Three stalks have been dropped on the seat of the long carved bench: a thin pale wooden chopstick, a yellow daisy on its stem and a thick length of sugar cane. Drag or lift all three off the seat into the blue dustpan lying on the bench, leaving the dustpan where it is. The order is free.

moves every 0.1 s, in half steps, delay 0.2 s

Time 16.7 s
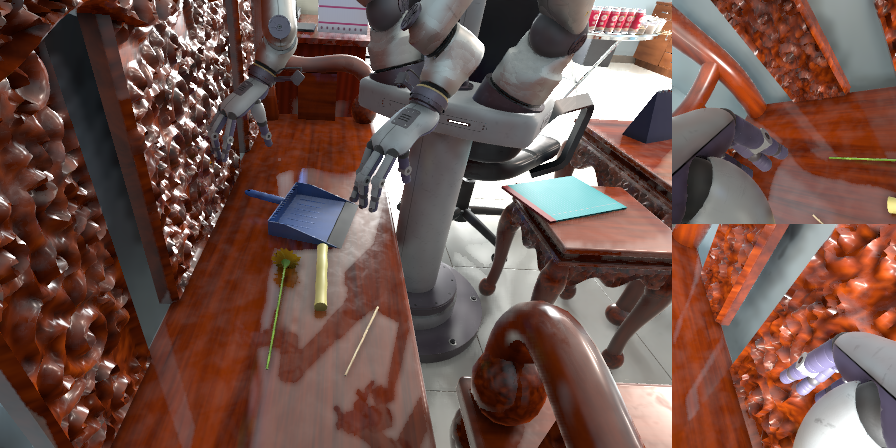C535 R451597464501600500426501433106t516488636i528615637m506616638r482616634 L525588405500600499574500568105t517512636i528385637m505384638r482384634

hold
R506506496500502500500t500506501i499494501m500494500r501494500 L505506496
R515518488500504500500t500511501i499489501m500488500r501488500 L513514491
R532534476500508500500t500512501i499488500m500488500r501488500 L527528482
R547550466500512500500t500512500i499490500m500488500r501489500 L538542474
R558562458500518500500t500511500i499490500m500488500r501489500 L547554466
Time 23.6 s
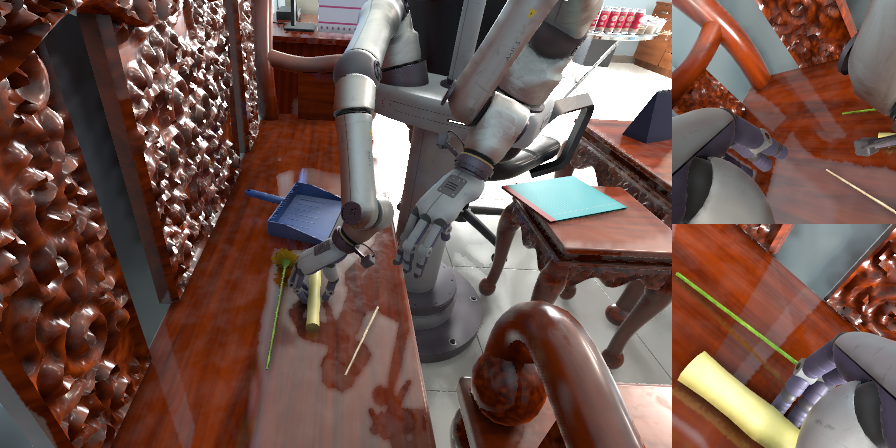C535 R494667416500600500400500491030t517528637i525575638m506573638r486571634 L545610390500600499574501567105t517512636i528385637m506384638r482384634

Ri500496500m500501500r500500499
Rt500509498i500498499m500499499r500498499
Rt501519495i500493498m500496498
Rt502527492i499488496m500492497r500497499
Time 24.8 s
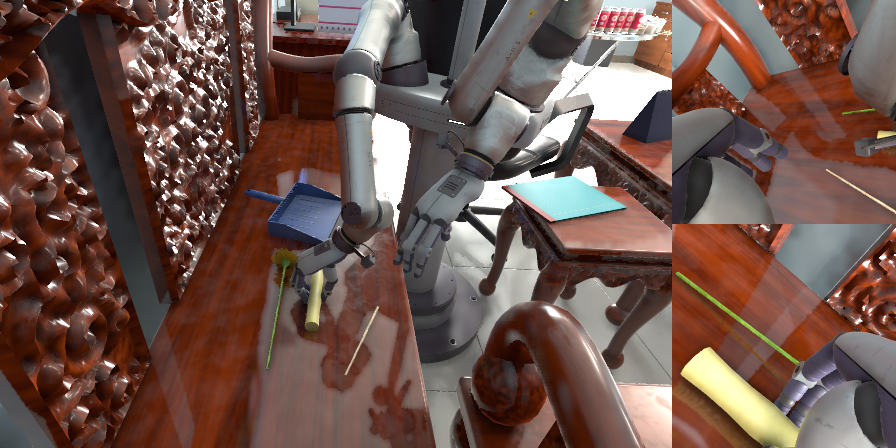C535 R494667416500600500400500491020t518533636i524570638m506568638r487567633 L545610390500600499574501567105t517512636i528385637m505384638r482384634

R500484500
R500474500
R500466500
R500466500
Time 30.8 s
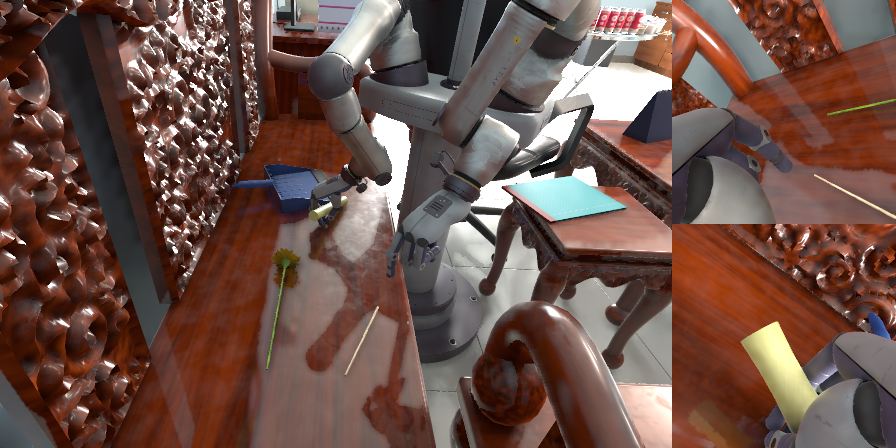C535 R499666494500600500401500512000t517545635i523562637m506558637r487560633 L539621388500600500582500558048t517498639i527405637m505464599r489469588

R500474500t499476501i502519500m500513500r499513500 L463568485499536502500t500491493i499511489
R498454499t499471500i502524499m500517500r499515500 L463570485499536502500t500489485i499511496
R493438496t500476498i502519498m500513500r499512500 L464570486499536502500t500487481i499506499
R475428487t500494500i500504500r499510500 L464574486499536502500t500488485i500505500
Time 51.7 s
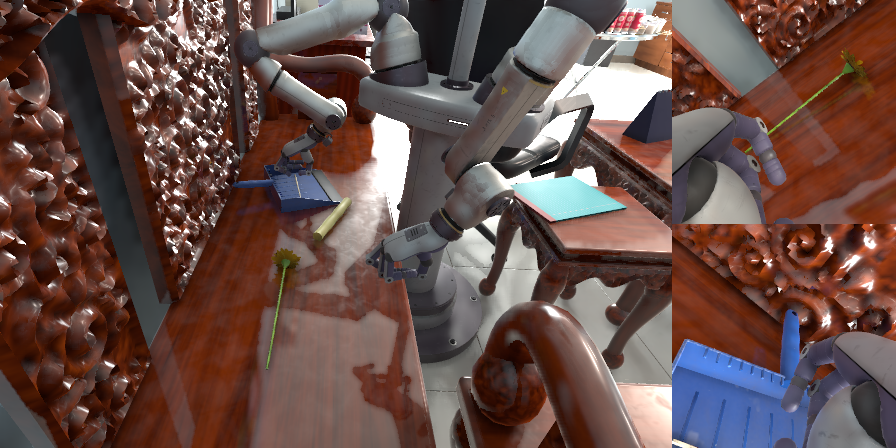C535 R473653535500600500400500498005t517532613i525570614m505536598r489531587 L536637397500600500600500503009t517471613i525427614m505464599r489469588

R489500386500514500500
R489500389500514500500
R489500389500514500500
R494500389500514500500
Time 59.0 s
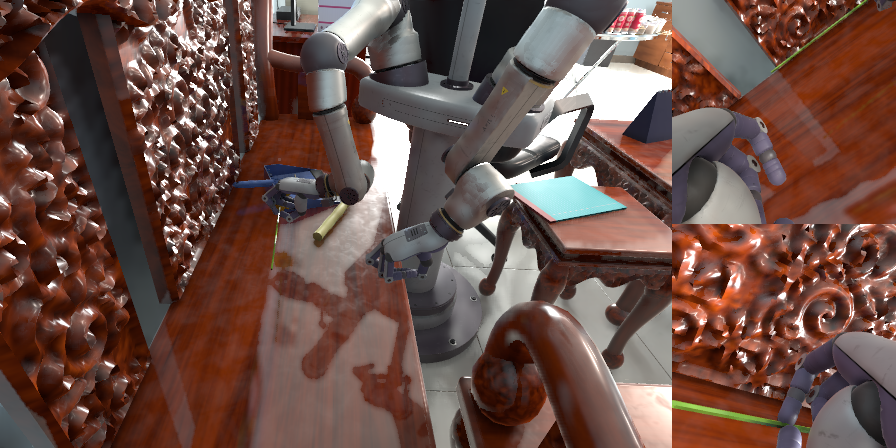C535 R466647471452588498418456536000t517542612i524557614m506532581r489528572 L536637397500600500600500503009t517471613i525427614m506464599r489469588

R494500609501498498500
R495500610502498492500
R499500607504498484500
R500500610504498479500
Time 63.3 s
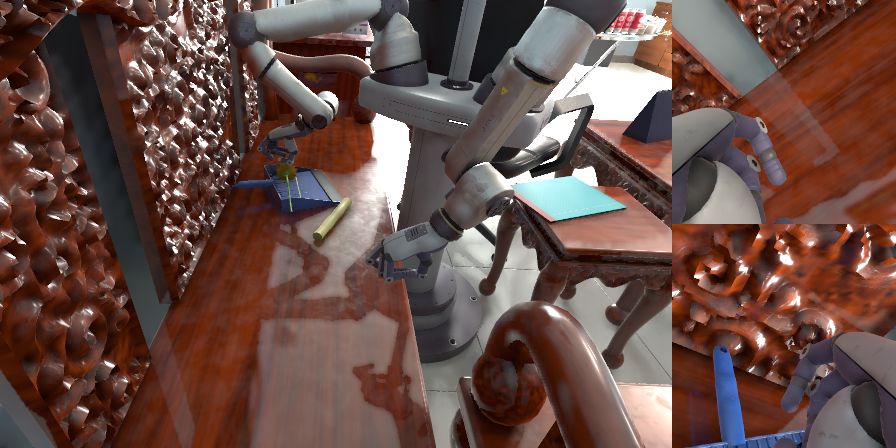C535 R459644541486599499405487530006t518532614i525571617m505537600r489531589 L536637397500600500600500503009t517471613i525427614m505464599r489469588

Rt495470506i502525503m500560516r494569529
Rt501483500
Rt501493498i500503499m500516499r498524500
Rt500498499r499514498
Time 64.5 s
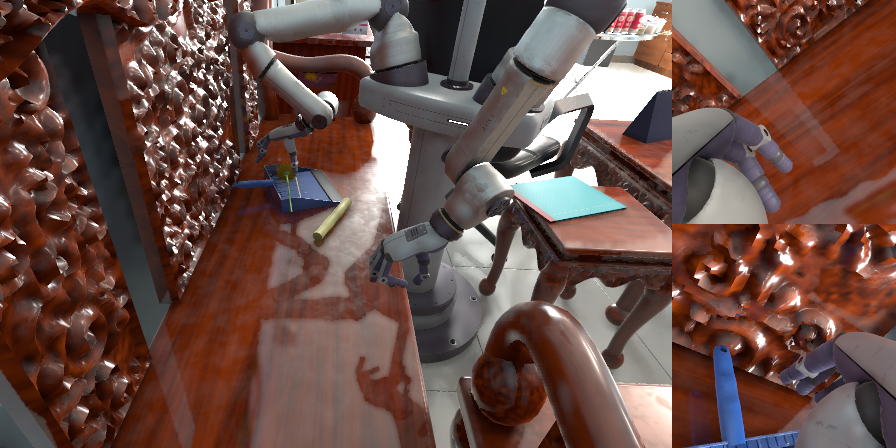C535 R459644541486599499405487530106t516488635i528615637m506616638r482616634 L536637397500600500600500503071t518497637i527396639m505422635r488443624

Lr499489498
hold
Lt500501500
Rt500507502i500498501m500498500r500498500 L499500502t500493502i500505501m500502500r500503500
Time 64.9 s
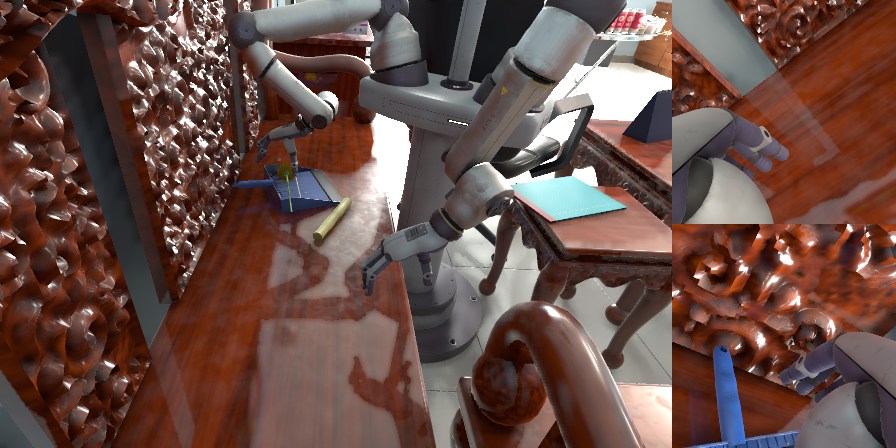C535 R459644541486599499405487530106t516488635i528615637m505616638r482616634 L536637397500600500600500503105t517511636i528386637m505385638r483386634

R495500497498504499500t500513502i499493501m500492500r501492500 L495502513500502500500t500486502i499510501m500508500r501509500
R486498493498512499500t500516501i499489501m500488500r501488500 L491506531t500484501i499514500m500512500r501512500
R479498489496520500500i499489500m500488500r501488500 L482512554500506500500t500489500i499511500m500512500r501512500
R475498487494528499500t500509499i499490499m500488500r501488500 L475516575500510500500t500491500i499511500m500512500r501512500
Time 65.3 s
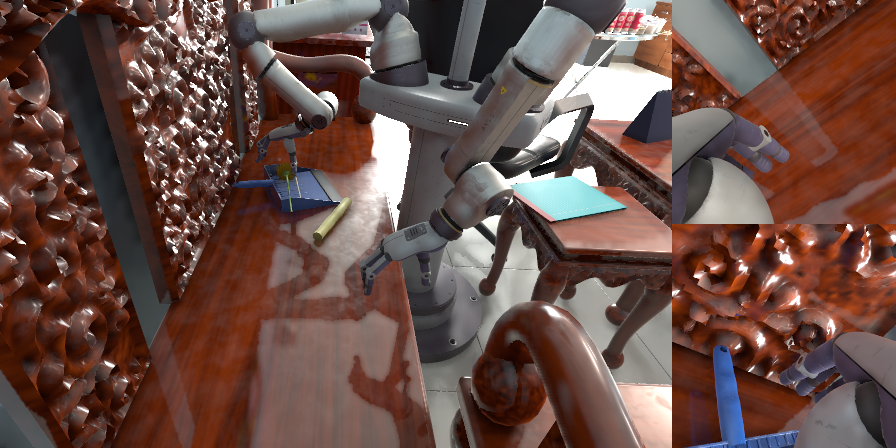C535 R459644541486599499406487531102t516494637i528612638m505613638r483613634 L536637398500600500600500502100t517505637i528391638m505388638r483388634

R475496487494534499500t500511500i499490500m500488500r501488500 L470518590500514500500t500488500i499512500m500512500r501512500
R476496485495536497500t500507500i499489500m500488500r501488500 L469518596500514500500t500488500i499511500m500512500r501512500
R478498486495536497500t500506500i499488500m500489500r501490500 L466518597500516500500i500505500m500511500r501511500
R477498488494536499500t500503500i500496500m500495500r500495500 L468518598500518500500t500498500m500501500r501506500
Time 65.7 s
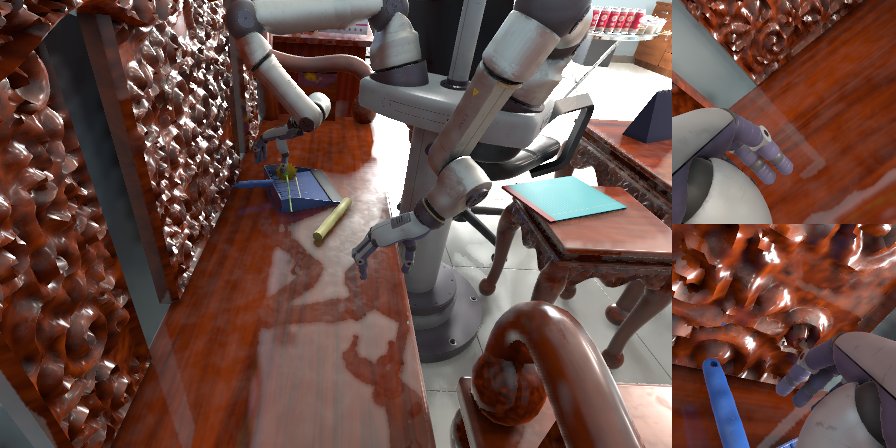C535 R454644538486599498414489549072t516509637i527597638m506597638r484596634 L531640413500600500600500496068t517490637i526407638m506404638r484404634

R479498489494536499500t500503500i500496500m500496500r500497500 L468520598500520500500t500502500i500502500m500501500r500501500
R479500489494536499500t500499500i500499500m500499500 L469520596500520500500t500502500i500501500m500501500r500501500
R478504486493536496500t500503500i500496500m500498500 L466520597502520501500t500498500i500502500m500503500
R478506486493534496500t500499500i500499500 L467518595502520501500t500499500i500502500
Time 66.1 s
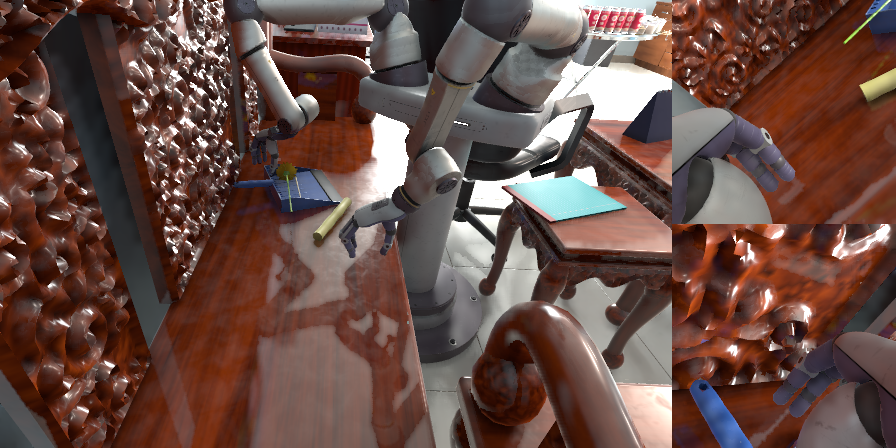C535 R449643536486599497430492571056t516515637i526588638m506587638r485587634 L524644434500600499599500483055t517484637i526412638m506411638r485414634

R477510488494534499500t500504500i500497500m500498500 L466518597500520500500t500498500
R479512489494532499500t500501500i500500499m500500499 L467518600500520500500t500496500i500503500m500502500
R482514491495524497500m500501500 L468520598500518500500t500499500i500502500m500501500
R486514493496516498500i500501500m500501500 L469520596502516501500i500501500m500501500
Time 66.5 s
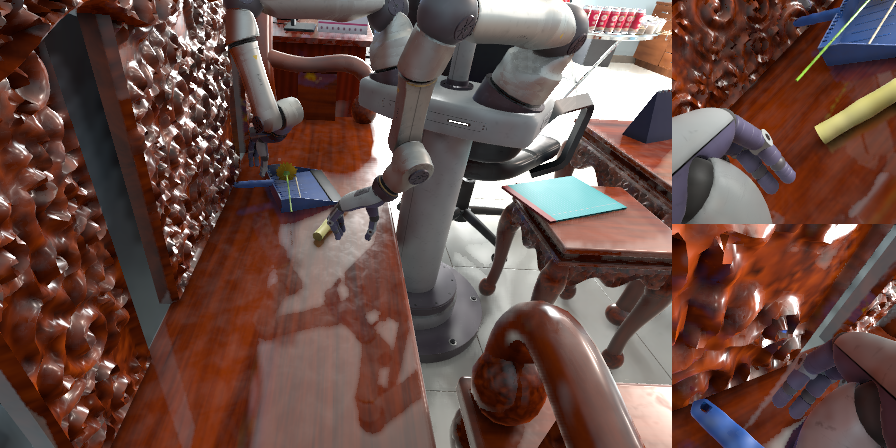C535 R444645533486599496452497587053t516516637i526585638m506585638r485586634 L516648455500600499595500468052t517483637i526415638m505414638r485414634

R493510496498508499500 L472522598502514501500i500499500
L475524597500512500500
L481524594500510500500
L485524587
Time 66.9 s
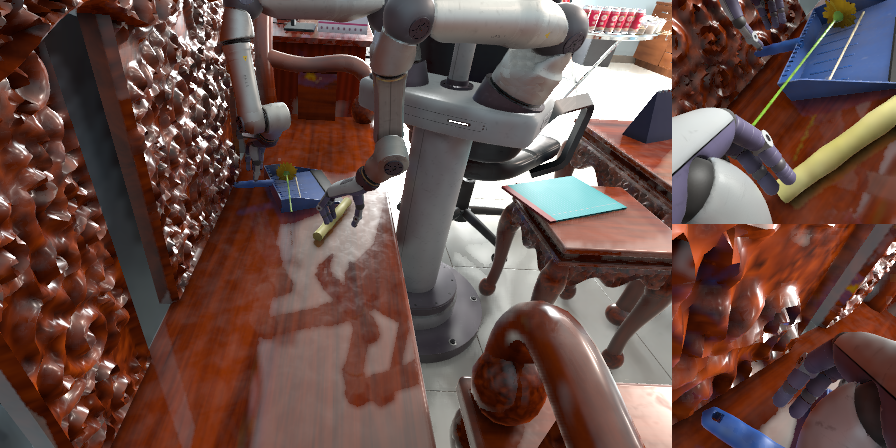C535 R441648531487599495464500593052t516517637i526585638m506586638r485586634 L510652477500600500590500457050t517482637i525416638m506415638r485414634

L491518565
L495514545
L497508523
hold
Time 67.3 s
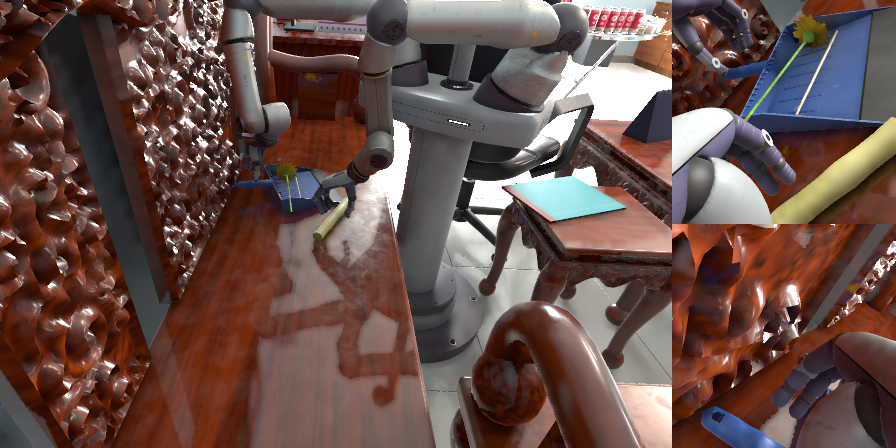C535 R441648531487599495464500593052t516517637i526586638m505586638r485586634 L507657495500600500588499453050t517482637i526415638m505415638r485414634

hold
hold
R499514502t500504500i500496500m500496500r500496500 L497512501500502500500t500499500i500501500r500503500
R499528502i500498500m500499500 L495526502t500495499i500503499m500501499
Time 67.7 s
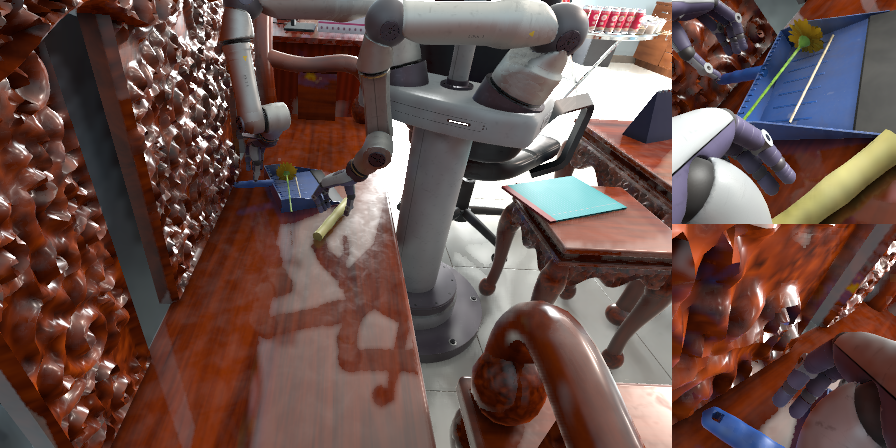C535 R441648531487599495464500593052t516517637i526586638m506586638r485586634 L506658498500600500588500453050t517482637i526415638m505415638r485414634

R499538502t500502500i500498500m500498500r500498500 L497534501t500497500i500503500m500502500r500502500
R501540503t500502500i500498500r500499500 L497534501t500497500i500502500m500501500r500501500
R500534500t500505499i500496499m500498499r500499500 L499530502t500497500i500502500m500501500
R500524500t500501500i500499500m500499500 L500522500t500499500i500501500
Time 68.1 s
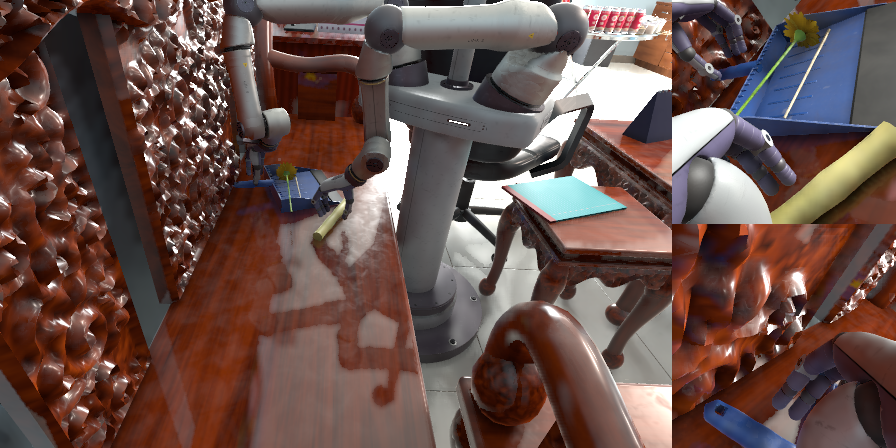C535 R441653532487599495464500593047t517520637i525583638m505584638r485583634 L506663498500600500588500452045t517479637i525418638m505416637r485417634

R500512500m500499500 L500510500t499501500m500502500
L500504500i500499500
R500500500
Lt499501500
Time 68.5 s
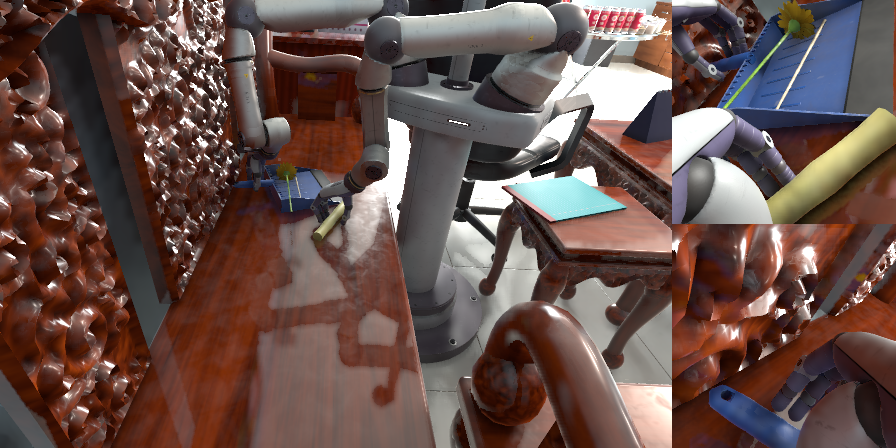C535 R441658532487599495464500593043t517522637i525581638m506582637r485582634 L505667498500600500588500452042t517477637i525419638m506417637r485417634

Rt500503500i500497500m500498500r500497500 Lt499498500i500502500m500502500r500503500
Rt500505500i500495500m500496500r500495500 Lt499495500i500504500m500504500r500505500
Ri500495500m500496500r500495500 Li500504500r500505500
Rt500504500i500495500m500496500r500495500 Lt499495500i500504500m500504500r500505500
Rt500504500i500495500m500496500r500495500 Lt499494499i500504500m500504500r500505500
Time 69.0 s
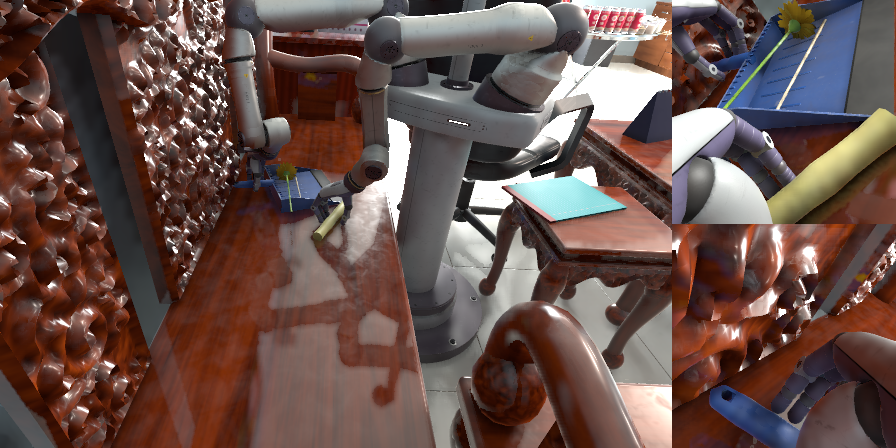C535 R441658532487599495464500593037t517525637i525578638m506579637r486579634 L505667498500600500588500452040t517477637i525421638m505420637r486421634

Rt500504500i500495500m500496500r500495500 Li500505500m500504501r500505500
Rt500504500i500495500m500496500r500495500 Lt500495500i500500499m500504501r500505500
Rt500504500i500495500m500496500r500495500 Lt500497500i500499500m500504500r500505500
Rt500504500i500495500m500496500r500495500 Lt500497500m500505500r500505500
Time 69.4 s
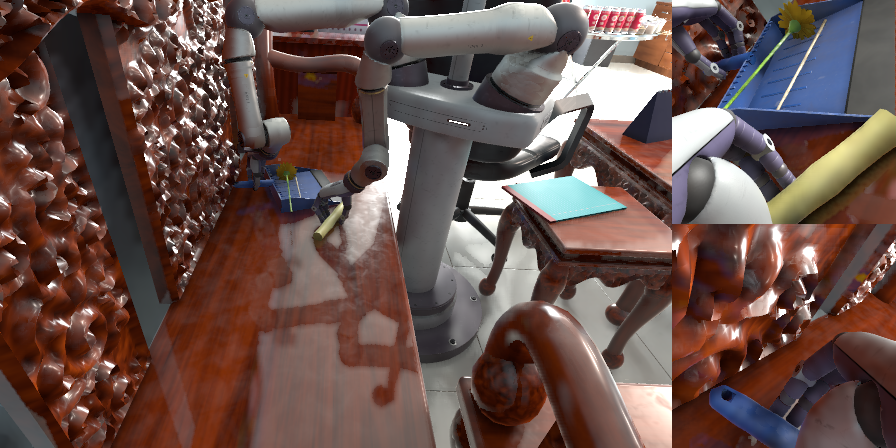C535 R441658532487599495464500593027t517530637i524572638m505574637r486572634 L505667498500600500588500452030t516472636i525425638m506425638r486427634

Rt500504500i499494500m500496501r500495500 Lt500496500m500505500r500500499
Rt499500500i500499500m500496501r500497500 Lt500501500i500499500m500505500r500499500
Rm500495500r500500499 Lt500498500i500502500m500501500r500501500
Rt500500499i500501499m500494499 Lt501490498i500506499m500503499r500501500
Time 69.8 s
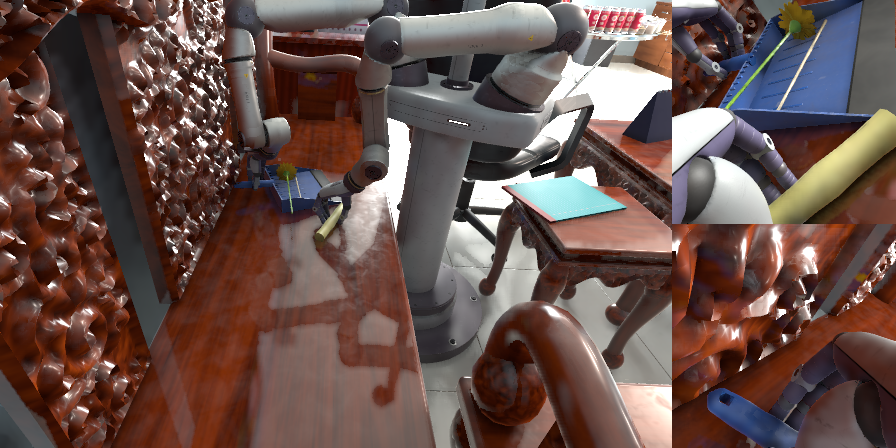C535 R441658532487599495464500593020t517532637i524567639m505569638r487567634 L505667498499600500588500452027t517470637i525423638m506429638r486430634

Rt500503499i500498499m500499499r500499500 Lt501482495i499510498m500504498r500503499
R500500500500502500500t501511498i499494499m500498499 Lt502481494i499509497m500506497r500504499
Rt502519495i499490497m500496498r500499500 Lt501482494i499510497m500508497
Rt502523493i499488496m500494497r500496499
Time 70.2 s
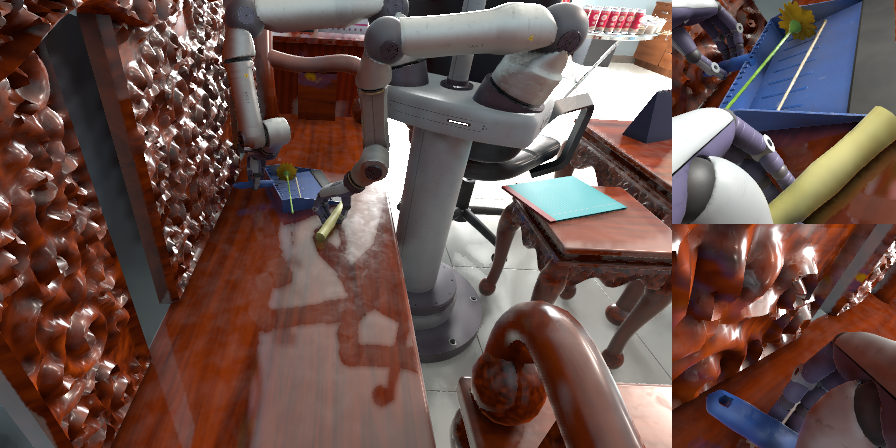C535 R441658532487599495464500593020t516531637i524567638m506567638r487567634 L505667498499600500588500452022t517467636i524426637m506429638r487430634

Rt502521493 Lt500485496r500503499
hold
Rr500496498
hold
L504502500
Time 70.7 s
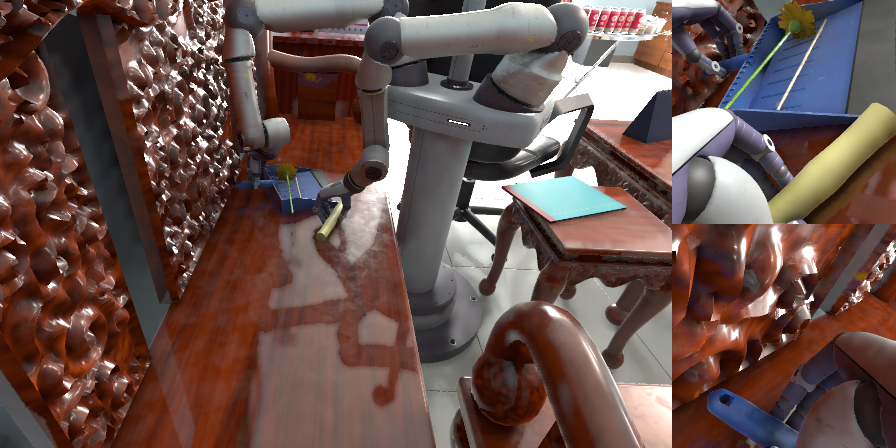C535 R441658532487599495464500593017t517533637i524566638m505567638r487567634 L505667498499600500588500452020t518465636i524427637m506430637r487432634

L504496500
L503486499
L497472501499496497500
L493462501497490492500
L491454500494482486500t499484495m500506498
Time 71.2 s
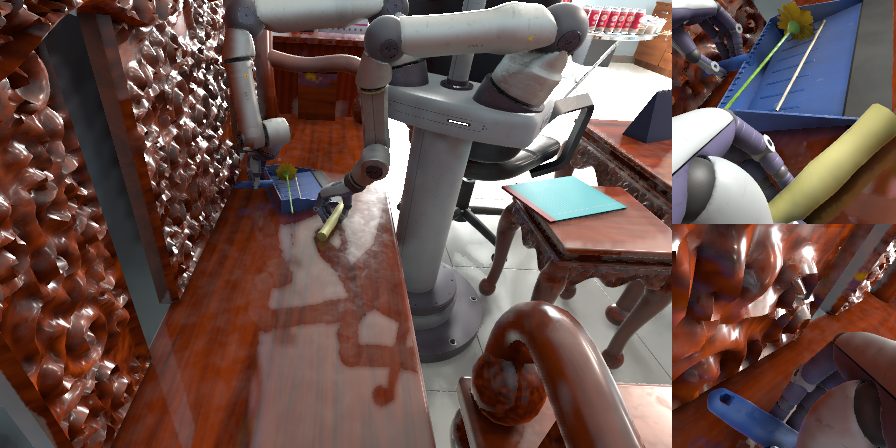C535 R441658532487599495464500593017t517533637i524566638m505567638r487567634 L506666498500600500588500452020t518466636i524428637m505431637r487432633

L487446500493478483500
L483436503496482487500
L480430503497488492500
L486442502
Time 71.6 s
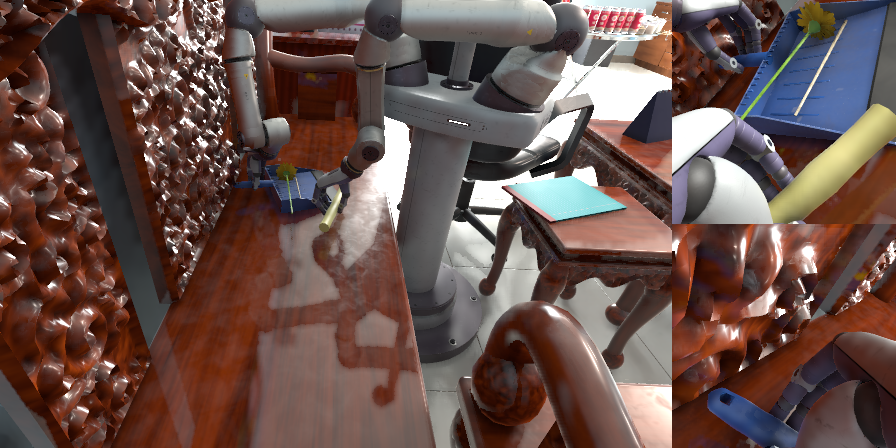C535 R441658532487599495464500593017t517533637i524566638m505567638r487566633 L504657498509600497592490463020t517466636i524428637m505431637r487432633

L490460502
L496480500
hold
hold
